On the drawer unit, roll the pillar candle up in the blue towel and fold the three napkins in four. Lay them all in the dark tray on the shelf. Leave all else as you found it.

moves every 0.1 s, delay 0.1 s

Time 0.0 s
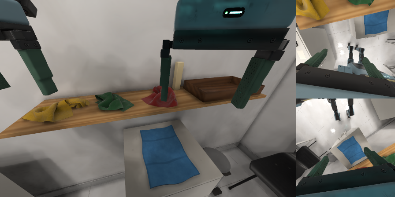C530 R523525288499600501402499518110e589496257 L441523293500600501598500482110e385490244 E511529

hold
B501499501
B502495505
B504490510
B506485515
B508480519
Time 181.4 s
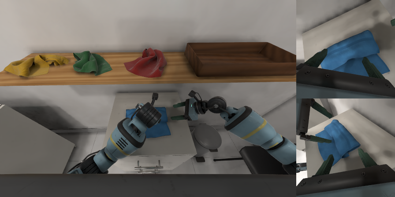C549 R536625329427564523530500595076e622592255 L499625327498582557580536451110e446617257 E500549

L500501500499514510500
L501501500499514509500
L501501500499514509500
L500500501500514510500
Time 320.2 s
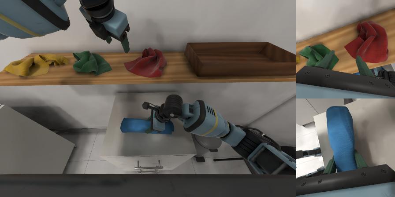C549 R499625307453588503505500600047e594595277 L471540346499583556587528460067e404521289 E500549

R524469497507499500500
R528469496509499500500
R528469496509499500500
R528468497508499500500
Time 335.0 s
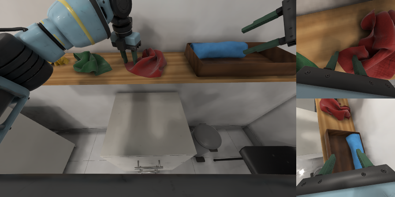C549 R582535342449568553499438579065e635548261 L478565359505599512593500462042e426531297 E500549

hold
hold
hold
L500502500500500500493
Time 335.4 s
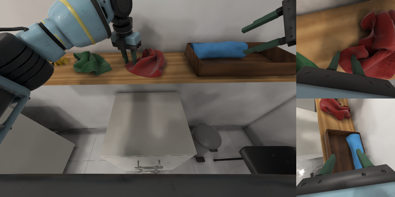C549 R582534342449568553499438579065e635548261 L478565359504599511593500462034e426531297 E500549

hold
hold
hold
L501502500500500499492
hold
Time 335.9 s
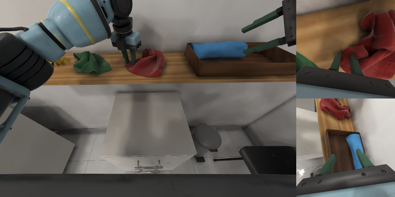C549 R582534342449568553499438579065e635548261 L478565359504599511593501463028e426531297 E500549

hold
hold
L500502500500500500493
hold
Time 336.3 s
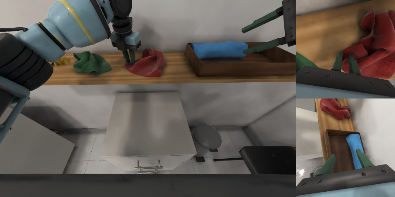C549 R582534342449568553499438579065e635548261 L478565359505599512593500463014e426531297 E500549

hold
hold
L501502501499500500495
hold
L501502500500500500503
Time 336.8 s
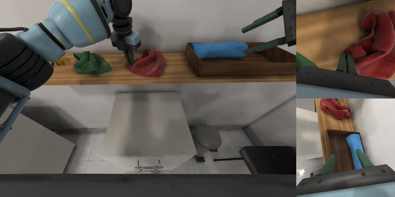C549 R582534342449568553499438579065e635548261 L478565360505599511593500463006e426531298 E500549

hold
L500502500500500500495
hold
hold
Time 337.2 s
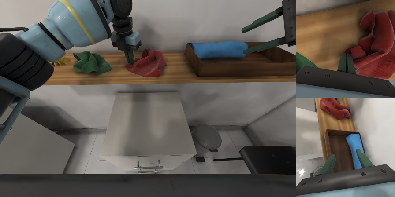C549 R582534342449568553499438579065e635548261 L478565359505599511593500463002e426531297 E500549

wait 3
R496499490498497505503 L500496500
R493499480496495509506 L500490500
R492499476495494510500 L500484500
R492499476495493509503 L500484500
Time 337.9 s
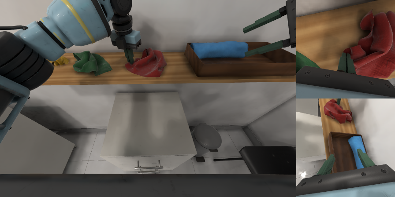C549 R580534338443566549500440580071e636549259 L478563359505599511593500463002e427530297 E500549

R492499477495493509500 L500485500
R491499477495493510503 L500485500
R491499476495493510500 L500485500
R492500476495494509500 L500484499501501500500
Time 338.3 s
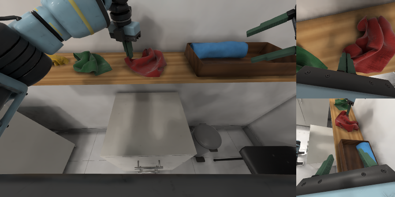C549 R577534328430560538500447584077e639551254 L478556359505599511593500463002e429526297 E500549

R491505479495495509500 L501483493503505500500
R490511482494496509500 L501482486506510500500
R489515483493497508500 L500481483507513500500
R489515483493498508500 L500480483507513500500e480490494
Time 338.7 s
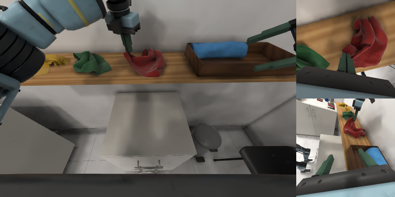C549 R572537318419552527500454589077e642553244 L478548355506598517589503454002e424523295 E500549

R490515483493498508500e507497478 L502481483507513499500
R490515483493497508500e507494477 L502481482507513499500
R490515484493497509500e505493480 L502480482507513500500
R489515484493498509500 L501481483507513500500
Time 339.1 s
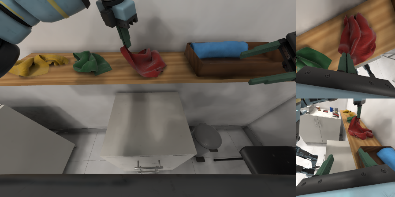C549 R568542311413545520502463593077e645551237 L479540349510596525579507440002e418520293 E500549

R490514484493498508500 L502481484507513500500
R490514483493497508500 L502481483507513500500
R490514484493497508500 L502480483507513499500
R490516485494498508500 L502483481507514499500
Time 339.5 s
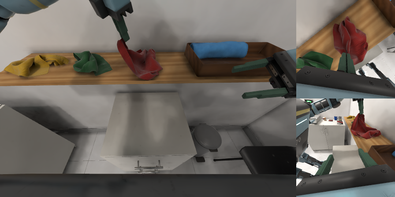C549 R564549304407535512503473596077e646548229 L480532342516593533566515427002e412518290 E500549

R488522489495499508500 L502494474504514499500
R485529494495500507500 L502505467501513499500
R484533497495500507500 L502511464500513499500
R484533498496500507500 L503512463499514499500
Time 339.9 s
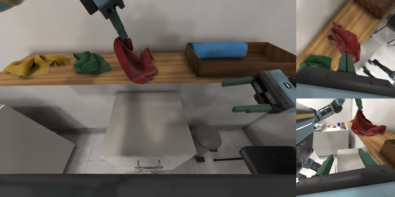C549 R558558299404525508504482598077e647546226 L481529331524590535550520416002e406519289 E500549

R484532497496500507500 L503512462499514499500e486509496
R485532497496501507500 L503511462499514499500e485508495
R485532497496501507500 L502511462499514499500
R485532498496500507500 L502511463499514499500
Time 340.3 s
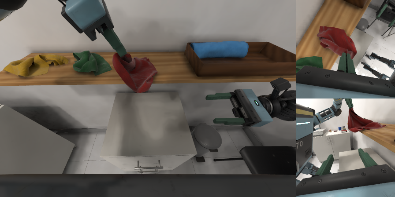C549 R550574297401514507506489599077e646556230 L483534312533590528530519406002e398524286 E500549

R485533498495500507500 L503512463499514499500
R485533498495500506500 L503511462499514499500
R485532497496501506500 L502511462499513499500
R486530498497501506500 L502510465500512499500
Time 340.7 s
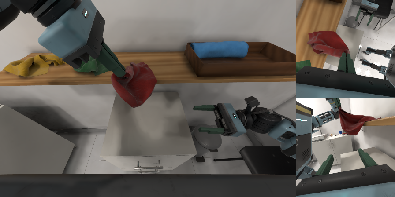C549 R545587296400506507506496600077e643566232 L484538298539590521513518402002e395527285 E500549

R491519499498500504500 L501507478500508499500
R497507500
R500501500 L500500500499501500500
hold
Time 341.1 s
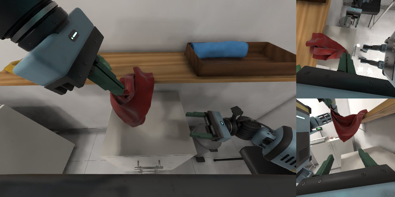C549 R541595296400500507507499600077e640575232 L484541288542589517501518402002e394529285 E500549

hold
hold
hold
hold
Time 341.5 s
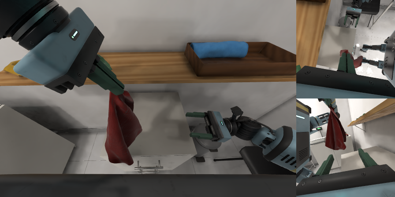C549 R541595295400500507507499600077e640575232 L484541288542589516501517401002e394529285 E500549

hold
hold
hold
hold
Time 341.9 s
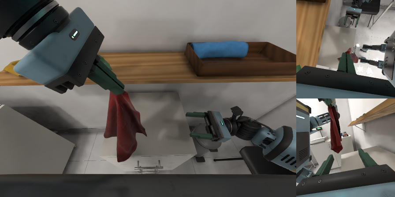C549 R541595295400500507507499600077e640575232 L484541288542589516501517401002e394529285 E500549

hold
hold
hold
hold
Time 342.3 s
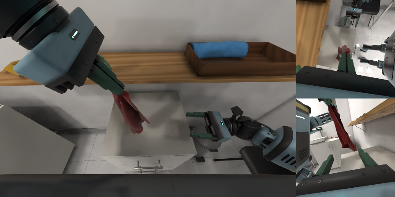C549 R541595295400500507507499600077e640575232 L484541288542589516501517401002e394529285 E500549

hold
hold
hold
hold
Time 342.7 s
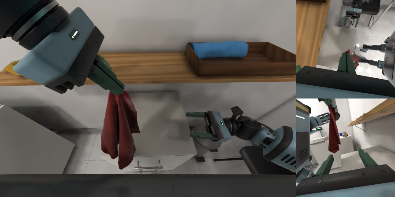C549 R541595295400500507507499600077e640575232 L484541288542589516501517401002e394529285 E500549

hold
hold
hold
hold
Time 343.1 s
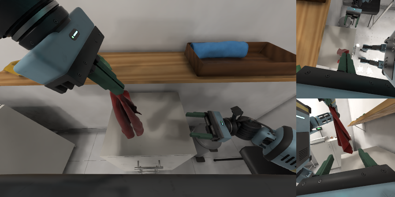C549 R541595295400500507507499600077e640575232 L484541288542589516501517401002e394529285 E500549

hold
hold
hold
hold
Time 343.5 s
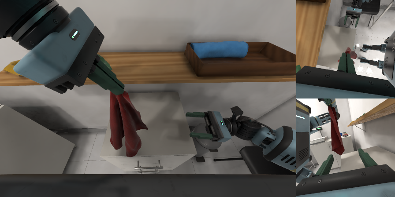C549 R541595295400500507507499600077e640575232 L484541288542589516501517401002e394529285 E500549

hold
hold
hold
hold
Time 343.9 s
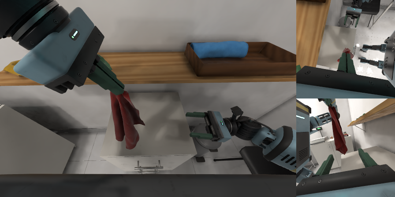C549 R541595295400500507507499600077e640575232 L484541288542589516501517401002e394529285 E500549

hold
hold
hold
hold
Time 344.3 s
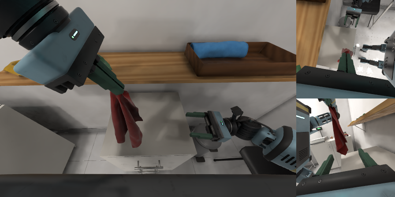C549 R541595295400500507507499600077e640575232 L484541288542589516501517401002e394529285 E500549

hold
hold
hold
hold
